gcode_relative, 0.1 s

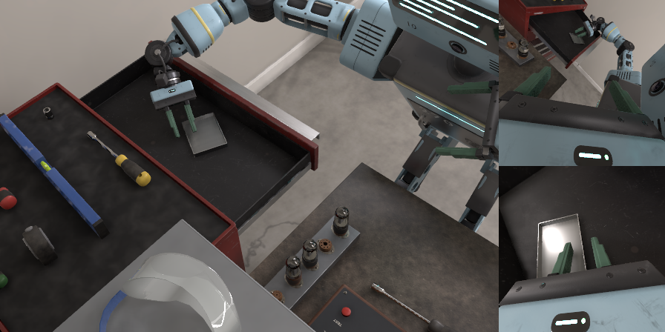R 534 -536 22, 34 69 -64, 90 -44 0, 36. L 338 58 310, 20 -88 -44, -83 -39 41, 110. Camera 1026 290 1052, -40 -47 -79, -69 72 -8

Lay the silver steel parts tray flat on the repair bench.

G4 P0
